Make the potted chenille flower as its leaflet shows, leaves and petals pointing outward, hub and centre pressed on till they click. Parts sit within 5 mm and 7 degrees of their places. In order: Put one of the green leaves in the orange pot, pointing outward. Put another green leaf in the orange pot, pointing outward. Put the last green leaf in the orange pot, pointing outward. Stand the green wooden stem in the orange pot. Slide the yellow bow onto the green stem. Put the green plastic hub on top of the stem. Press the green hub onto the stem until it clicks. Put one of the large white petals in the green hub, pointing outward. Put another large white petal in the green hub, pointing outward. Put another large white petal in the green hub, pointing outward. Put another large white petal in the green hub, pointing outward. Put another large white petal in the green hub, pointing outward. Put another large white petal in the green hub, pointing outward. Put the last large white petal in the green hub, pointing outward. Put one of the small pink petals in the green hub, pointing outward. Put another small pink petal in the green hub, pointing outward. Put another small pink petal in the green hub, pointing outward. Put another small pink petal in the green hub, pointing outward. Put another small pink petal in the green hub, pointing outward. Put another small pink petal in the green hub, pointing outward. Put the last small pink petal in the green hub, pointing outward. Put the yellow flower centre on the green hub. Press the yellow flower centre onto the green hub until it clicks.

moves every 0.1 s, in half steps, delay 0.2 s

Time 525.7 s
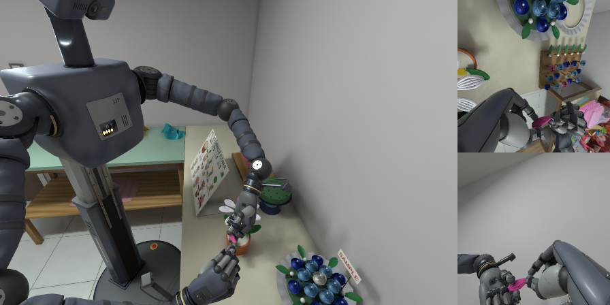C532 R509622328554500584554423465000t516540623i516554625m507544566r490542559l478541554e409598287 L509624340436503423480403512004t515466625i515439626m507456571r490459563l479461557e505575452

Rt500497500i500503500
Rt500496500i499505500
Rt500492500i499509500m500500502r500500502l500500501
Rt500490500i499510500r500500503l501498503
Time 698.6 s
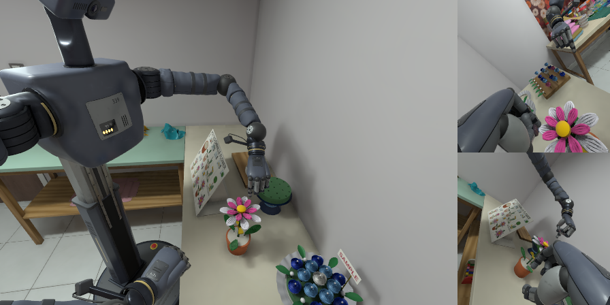C532 R471637323516591539535458583018t515524624i515570625m506544574r490540566l478539559e394561268 L527623380500598481500519598000t521456580i518455624m506457574r490460566l478462560e502557483

L526524477
L526544477
L518558484
L509560491e502534476
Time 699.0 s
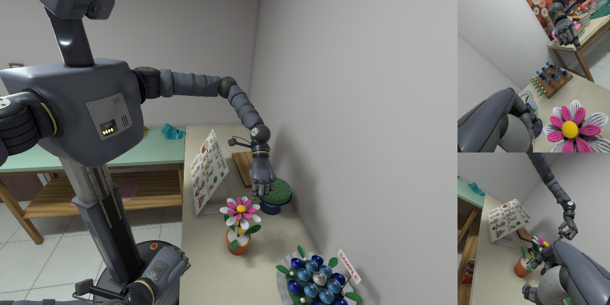C532 R471637323516591539535458583018t515524624i515570625m506544574r490540566l478539559e394561268 L531625377500598481499519598000t521456580i518455624m506457574r490460566l478462560e503560479

L502548496500500498500e500524484
L498532496e499518490
L498516502e498508500
L501504506
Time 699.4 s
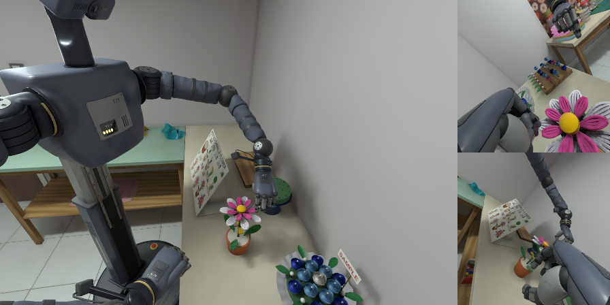C532 R472637323516591539535458583018t515524624i515570625m506544574r490540566l478539559e394561268 L534636374500598481500519598000t521456580i518455624m506457574r490460566l478462560e504567474

L501500508
L501498508
L501500506
hold
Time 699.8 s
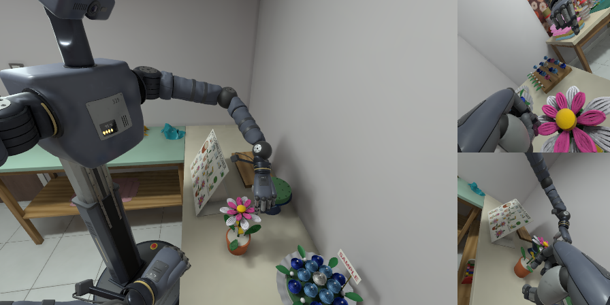C532 R471637323516591539535458583018t515524624i515570625m506544574r490540566l478539559e394561268 L534640375500598481500519598000t521456580i518455624m506457574r490460566l478462560e503569474

L500500496
L499498494
L500488496
L498478502
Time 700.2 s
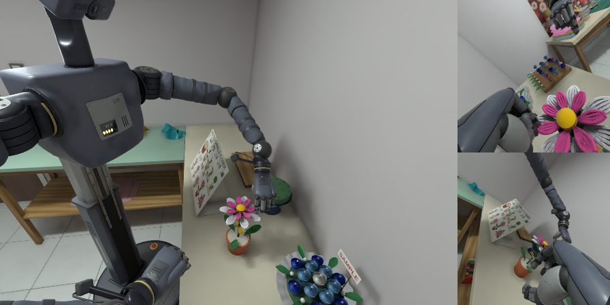C532 R471637323516591539535458583018t515524624i515570625m506544574r490540566l478539559e394561268 L534640376500598481500519598000t521456580i518455624m506457574r490460566l478462560e503569474

L499472506
L499474506
L500484504
hold
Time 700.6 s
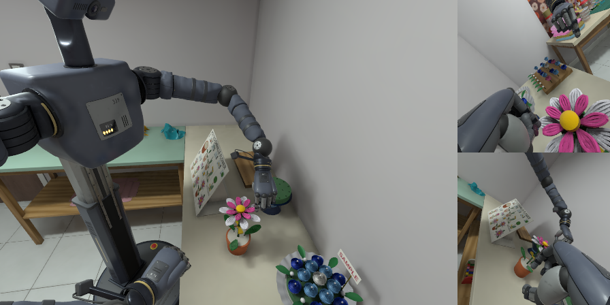C532 R471637323516591539535458583018t515524624i515570625m506544574r490540566l478539559e394561268 L534636376501598481500519598000t521456580i518455624m506457574r490460566l478462560e504566475

L500500500
hold
hold
L491496507
L481492512
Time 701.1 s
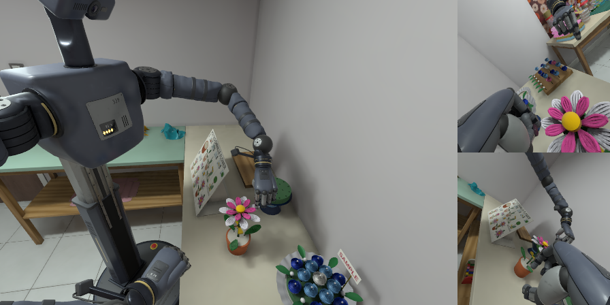C532 R471637323516591539535458583018t515524624i515570625m506544574r490540566l478539559e394561268 L534634376500598481500519598000t521456580i518455624m506457574r490460566l478462560e504565476

L466492522
L453494529e490478537
L445498534e488476539
L439500536e484478544
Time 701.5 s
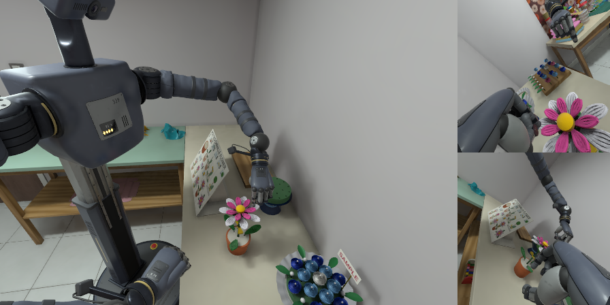C532 R471637323516591539535458583018t515524624i515570625m506544574r490540566l478539559e394561268 L529632379500598481500519598000t521456580i518455624m506457574r490460566l478462560e503564480

L439502536e484482540
L441504534e484480538
L441514532e485490530
L445524530e487496526
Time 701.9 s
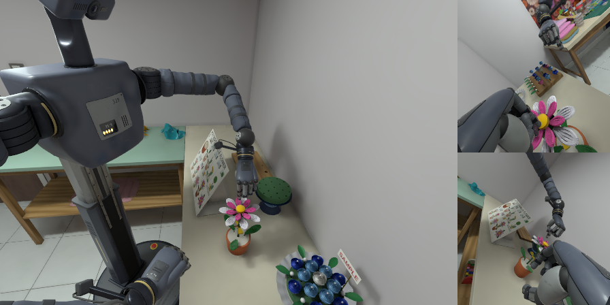C532 R471637323516591539535458583018t515524624i515570625m506544574r490540566l478539559e394561268 L518632385501598481500519598000t521456580i518455624m506457574r490460566l478462560e499559489

L460536522e493506511
L477542512e498516500
L488540503e503516492
L496530496e505512489
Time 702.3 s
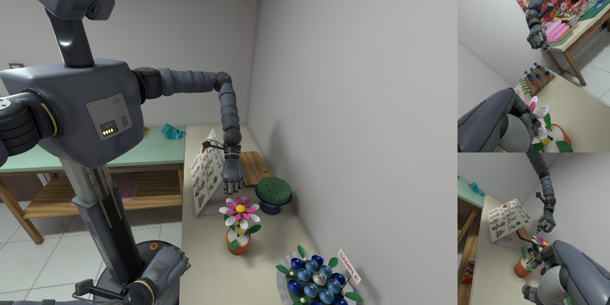C532 R471637323516591539535458583018t515524624i515570625m506544574r490540566l478539559e394561268 L506637393501598481500519598000t521456580i518455624m506457574r490460566l478462560e497557494

L504516498e503508492
L508504503e500504498
L509498505e497502506
L509498505e497502506
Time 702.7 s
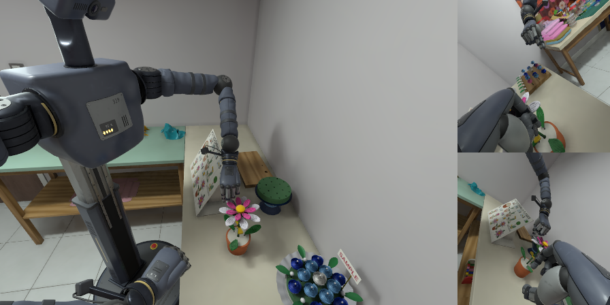C532 R471637323516591539535458583018t515524624i515570625m506544574r490540566l478539559e394561268 L505644393500598481500519598000t521456580i518455624m506457574r490460566l478462560e497560493

L506500503e498502502
hold
L498500498
L494496497
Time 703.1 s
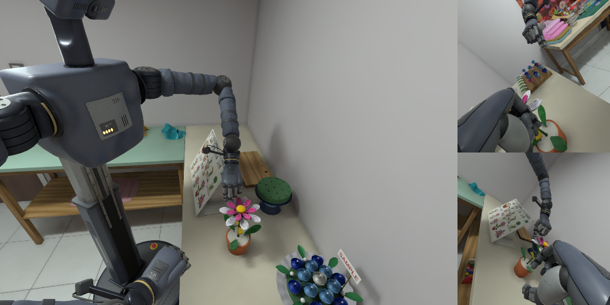C532 R471637323516591539535458583018t515524624i515570625m506544574r490540566l478539559e394561268 L506644393500598481500519598000t521456580i518455624m506457574r490460566l478462560e497561494

L494486501
L498472504
L502452502
L506440497e495472513
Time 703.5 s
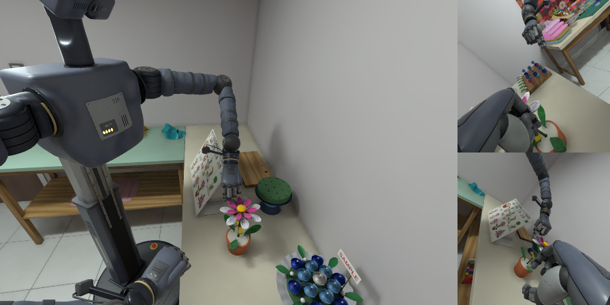C532 R471637323516591539535458583018t515524624i515570625m506544574r490540566l478539559e394561268 L506643393500598481500519598000t521456580i518455624m506457574r490460566l478462560e497560494

L517436490e499474506
L528438483e504480496
L541454472e512488481
L553472464e519496468
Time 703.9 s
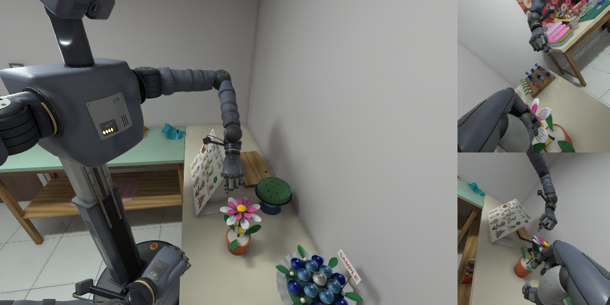C532 R471637323516591539535458583018t515524624i515570625m506544574r490540566l478539559e394561268 L507631393501598481500519598000t521456580i518455624m506457574r490460566l478462560e496555496

L558486462e522510458
L560496462e522512456
L553500466
L540500474
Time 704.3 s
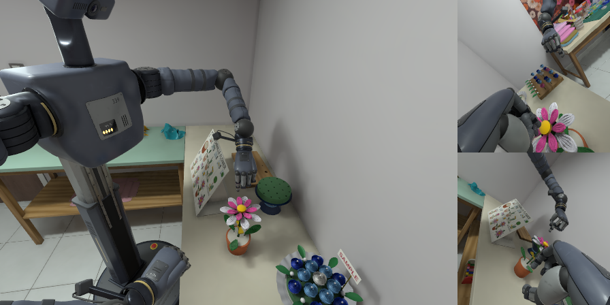C532 R471637323516591539535458583018t515524624i515570625m506544574r490540566l478539559e394561268 L516624387500598481500519598000t521456580i518455624m506457574r490460566l478462560e499554490

L521500486
hold
hold
hold
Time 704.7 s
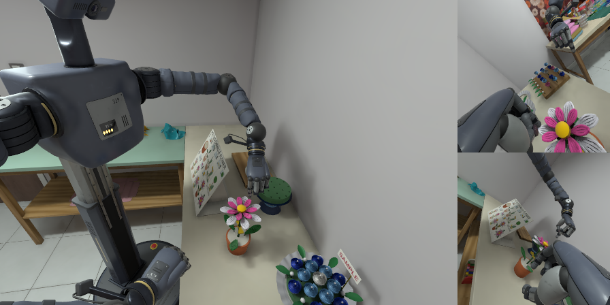C532 R472637323516591539535458583018t515524624i515570625m506544574r490540566l478539559e394561268 L527624380500598481500519598000t521456580i518455624m506457574r490460566l478462560e502556483

L505492514504510500500
L511486531508520499500
L518484558510524499500
L525486582512522501500e485496534
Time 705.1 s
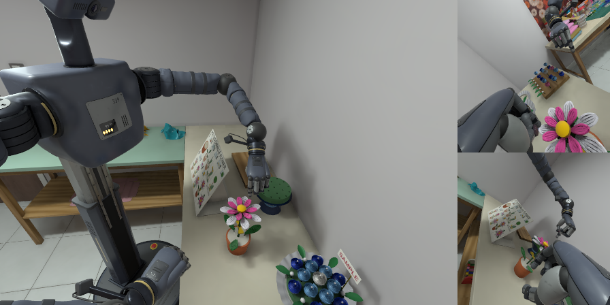C532 R471637323516591539535458583018t515524624i515570625m506544574r490540566l478539559e394561268 L527623381500598482503518598000t521456580i518455624m506457574r490460566l478462560e502557483

L528490596510520501500e484492536
L528492600508518499500e478494542
L528496600506514497500e478496540
L528498600506512499500e481498534
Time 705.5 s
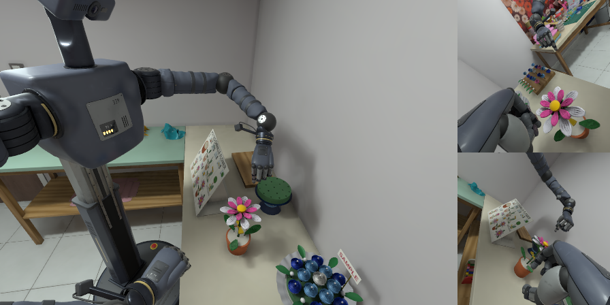C532 R471637323516591539535458583018t515524624i515570625m506544574r490540566l478539559e394561268 L532620397498599490519510598000t521456580i518455624m506457574r490460566l478462560e499556490

L528498600506512499500e479496532
L528498600506510499500
L530498599506510499500
L528502600506510499500
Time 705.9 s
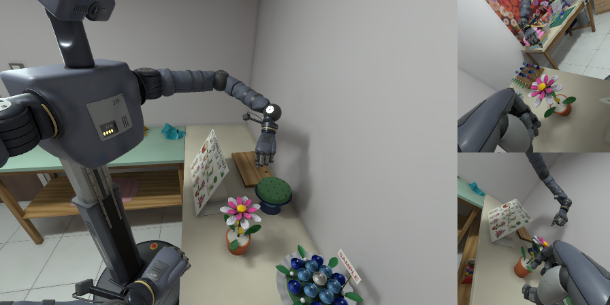C532 R471637323516591539535458583018t515524624i515570625m506544574r490540566l478539559e394561268 L538619417498600494528507596000t521456580i518455624m506457574r490460566l478462560e495556498

L528500596506510497500
L527500590506508497500e491494511
L522500574504506500500e496492504
L516500555502504500500
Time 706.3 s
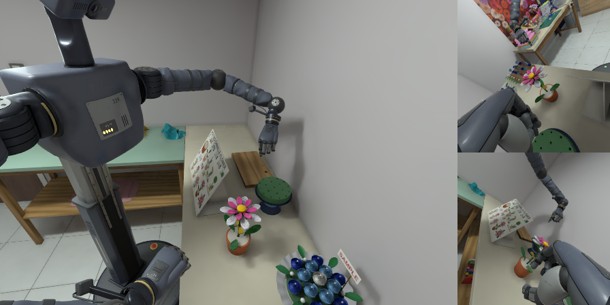C532 R471637323516591539535458583018t515524624i515570625m506544574r490540566l478539559e394561268 L544619439499600497535503594000t521456580i518455624m506457574r490460566l478462560e491556503

L507500527
L503500508
hold
hold
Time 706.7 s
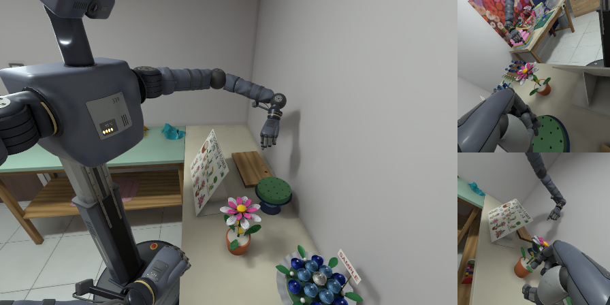C532 R471637323516591539535458583018t515524624i515570625m506544574r490540566l478539559e394561268 L548619454500600499539501592000t521456580i518455624m506457574r490460566l478462560e491555504

hold
hold
Lt500500502i499495501
Lt499500515i498481505m499499512r500501505l500500501
Lt497516537i497461505m498490532r500499525l501502514
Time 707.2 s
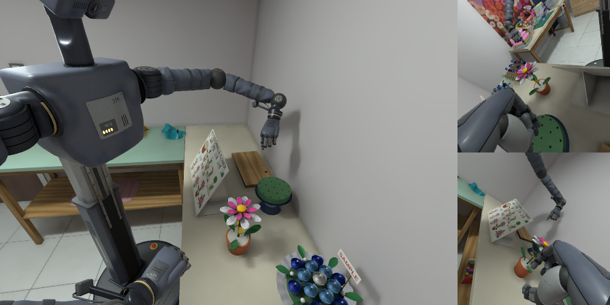C532 R471637323516591539535458583018t515524624i515570625m506544574r490540566l478539559e394561268 L548619454500600499539501592000t521456580i518455624m506457574r490460566l478462560e491555504

Lt495544542i501453502m498462547r498473550l499490538
Lt495554526i505458496m498441537r497446549l494458546
Lt497540507i506474495m500448517r497437528l493437528
Lt499519498m501474502r500463507l496446504
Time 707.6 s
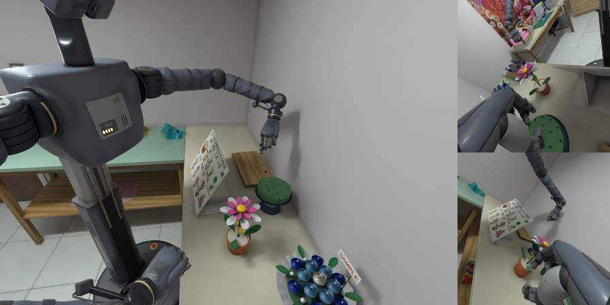C532 R471637323516591539535458583018t515524624i515570625m506544574r490540566l478539559e394561268 L548619454500600499539500592042t517482623i516413628m504436617r488449607l477460588e491555504

Lt500507499m500490500r501483498l500475495
Lm500496500r501493499l501492497
Lr500494499l500497499
Li500497499l499496498
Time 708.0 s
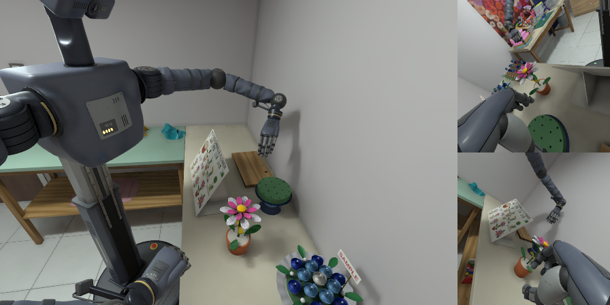C532 R471637323516591539535458583018t515524624i515570625m506544574r490540566l478539559e394561268 L548619454500600499539501592096t515511623i521398625m504397625r487399623l472400604e491555504

hold
Ll500498499
hold
hold
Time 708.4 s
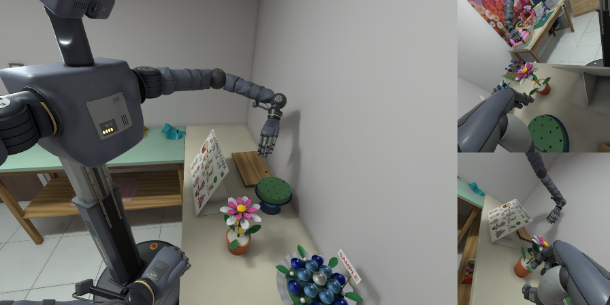C532 R471637323516591539535458583018t515524624i515570625m506544574r490540566l478539559e394561268 L548619454500600499539501592096t515512623i521396625m504394625r487393622l472396602e491555504

hold
hold
hold
hold
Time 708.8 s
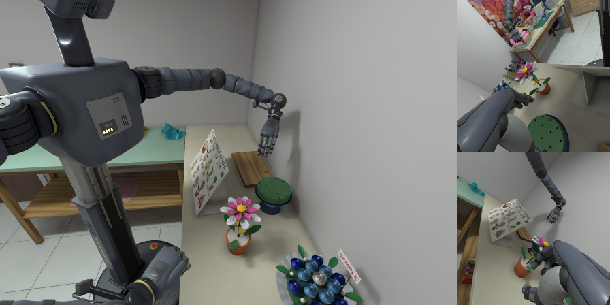C532 R471637323516591539535458583018t515524624i515570625m506544574r490540566l478539559e394561268 L548619454500600499539501592096t515512623i521396625m504394625r487393622l472395602e491555504

hold
hold
hold
hold
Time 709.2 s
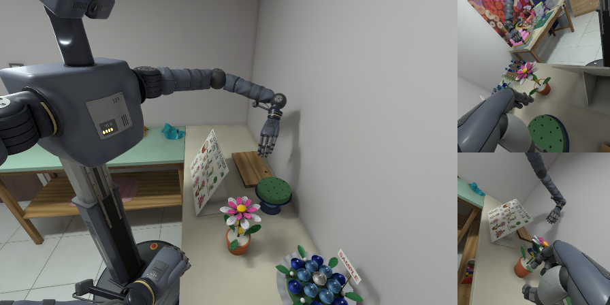C532 R471637323516591539535458583018t515524624i515570625m506544574r490540566l478539559e394561268 L548619454500600499539501592096t515512623i521396625m504394625r487393622l472395602e491555504

done
